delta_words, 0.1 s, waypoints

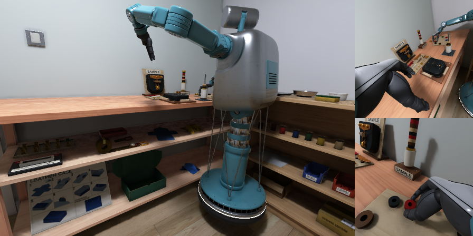R 256 153 1674, -32 87 -39, -77 0 63, 18, tips 15 22 125, 15 67 126, 6 43 74. L -145 -105 976, 34 94 5, 13 0 -99, 81, tips 15 1 124, 21 -95 126, 5 -95 125. Base. Camera 996, 1 24 97, 100 -5 0

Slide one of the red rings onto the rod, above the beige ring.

R up 1 tipaway 0 close 17t500503500i500494500m499500501 L right 0 close 1t500500500i500499500 B500500500
